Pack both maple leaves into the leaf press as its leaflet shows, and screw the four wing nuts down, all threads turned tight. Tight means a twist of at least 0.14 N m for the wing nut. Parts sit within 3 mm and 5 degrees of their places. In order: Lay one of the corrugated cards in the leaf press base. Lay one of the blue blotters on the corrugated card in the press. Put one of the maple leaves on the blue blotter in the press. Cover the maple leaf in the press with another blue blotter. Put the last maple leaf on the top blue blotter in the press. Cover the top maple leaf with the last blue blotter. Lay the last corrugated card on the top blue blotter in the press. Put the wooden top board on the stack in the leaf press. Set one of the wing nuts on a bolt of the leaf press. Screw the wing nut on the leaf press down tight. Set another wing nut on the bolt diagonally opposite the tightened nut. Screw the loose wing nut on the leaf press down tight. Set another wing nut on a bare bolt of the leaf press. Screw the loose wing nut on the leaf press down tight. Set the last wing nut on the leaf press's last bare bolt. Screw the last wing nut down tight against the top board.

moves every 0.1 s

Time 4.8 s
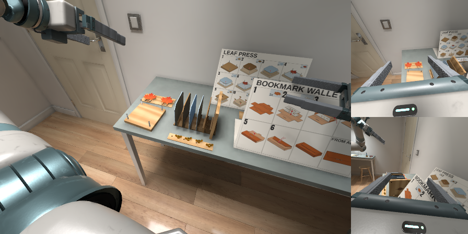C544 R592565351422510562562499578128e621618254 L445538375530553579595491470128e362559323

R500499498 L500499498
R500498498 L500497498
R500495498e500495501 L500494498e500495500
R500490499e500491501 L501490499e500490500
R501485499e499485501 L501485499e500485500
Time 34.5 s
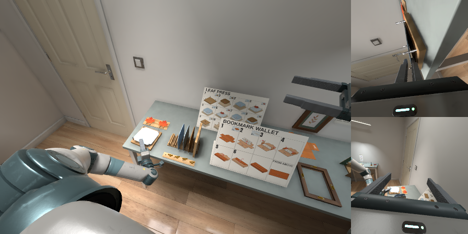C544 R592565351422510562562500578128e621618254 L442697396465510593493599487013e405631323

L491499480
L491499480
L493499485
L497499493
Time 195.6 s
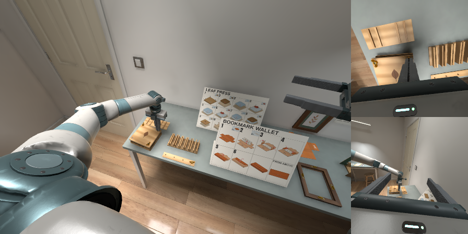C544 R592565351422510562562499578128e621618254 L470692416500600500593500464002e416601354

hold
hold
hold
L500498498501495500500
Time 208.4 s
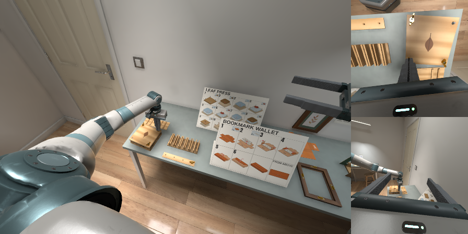C544 R592565351422510562562499578128e621618253 L470693417500600500403500523002e420614348

L499499498500567500500
L499499498500566500500
L499499499500566500500
L499499499500567500500
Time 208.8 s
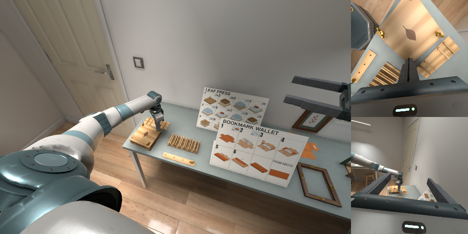C544 R592565351422510562562499578128e621618253 L470693416501600500451501587002e418610350

L499499499501567500500
L499499499501567500500
L499499499501566500500
L499499499500567500500
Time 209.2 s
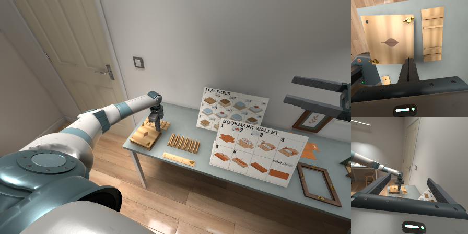C544 R592565351422510562562499578128e621618253 L470693416500600500540500592002e417607351

L499499499500567500500
L499499499500567500500
L499499499501566500500
L499499499500566500500
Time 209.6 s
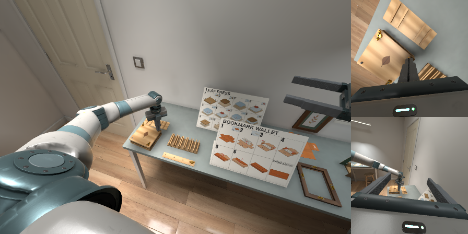C544 R592565351422510562562499578128e621618253 L470693416500600500594500533002e416604353

L499499499500567500500e502491506
L499499499500563500500
L499499499500544500500
L499499499500522500500
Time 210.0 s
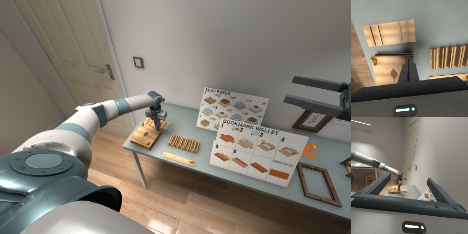C544 R592565351422510562562500578128e621618254 L470693416500600500595500468002e416601354

hold
hold
hold
L499499499500500500538
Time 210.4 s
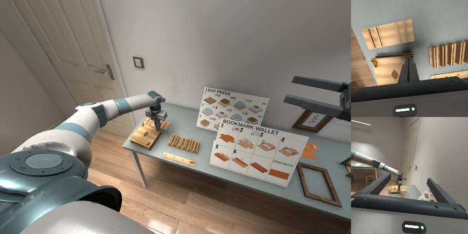C544 R592565351422510562562499578128e621618253 L470693416500600500593500465002e416601354

hold
hold
hold
L502498499500496500500
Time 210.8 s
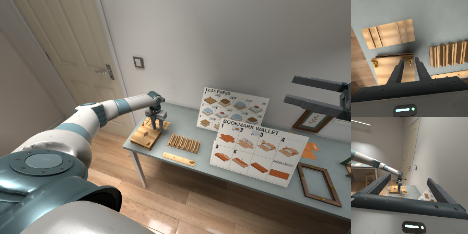C544 R592565351422510562562499578128e621618253 L470693416500600500594500465040e416601354

L502498499500477500500
L501498499500455500500
L500498498500440500500
L500498498500435500500
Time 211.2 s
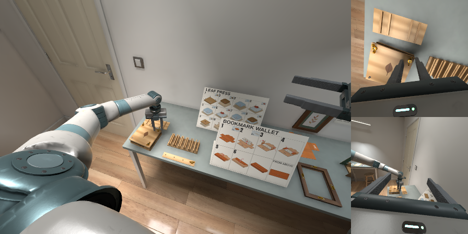C544 R592565351422510562562500578128e621618253 L470693416501600500598499518040e416602353

L500499498500434501500
L500499499500434501500
L500499499500433501500
L500499498500433500500e506507498
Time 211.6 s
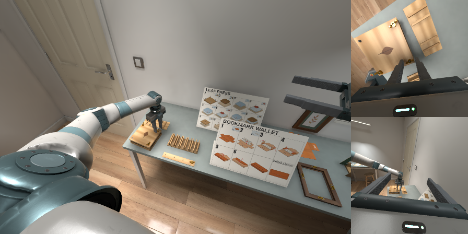C544 R592565351422510562562499578128e621618253 L470693416500600500554500584040e417606352

L501498498500433500500
L500498498500434500500
L500499498500433500500
L500499499500433501500
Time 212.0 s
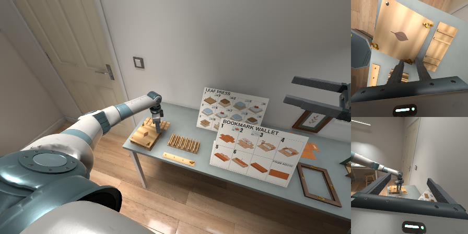C544 R592565351422510562562499578128e621618253 L470693416501600500475500597040e417609350

L500499499500433501500
L500499499500434500500
L501498499500434500500
L500498498500433500500
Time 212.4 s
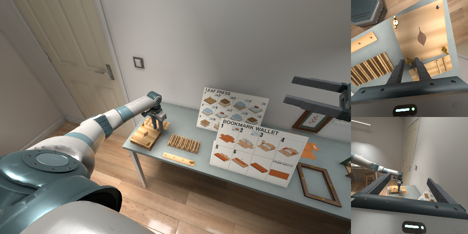C544 R592565351422510562562500578128e621618253 L470693416500600500412500548040e419613348

L501498498500433500500e509510497
L500499498500433500500
L500499499500434501500
L500499499500434500500
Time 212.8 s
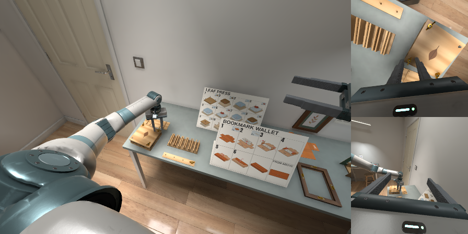C544 R592565351422510562562499578128e621618253 L470693417500600500405500468040e421616346

L500499498500433500500
L500499498500433500500
L501498498500433500500
L500499499500434501500
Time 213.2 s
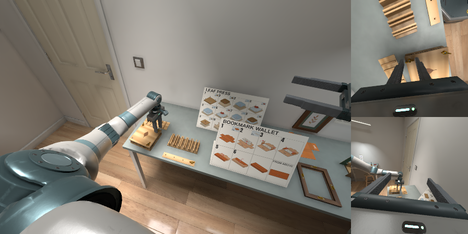C544 R592565351422510562562499578128e621618253 L470693416501600500450500413040e425622343

L500499499500434501500e516512495
L500499499500434500500
L500498499500433500500
L500499498500437500500
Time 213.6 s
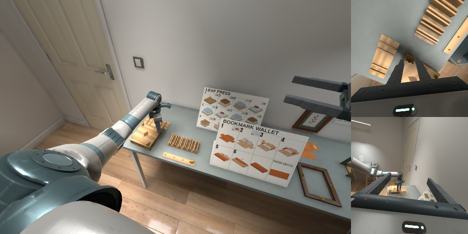C544 R592565351422510562562500578128e621618253 L470693417501600500539499408040e430626341

L500499498500456501500
L500499498500478501500
hold
L500498499500499500460
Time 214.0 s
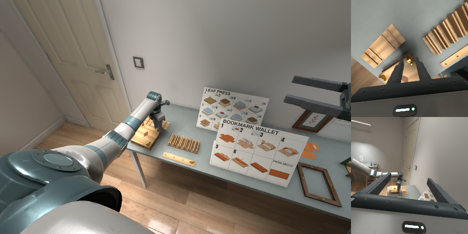C544 R592565351422510562562499578128e621618254 L470693416500600499564500423040e433629339

hold
hold
hold
L500498499501504500500
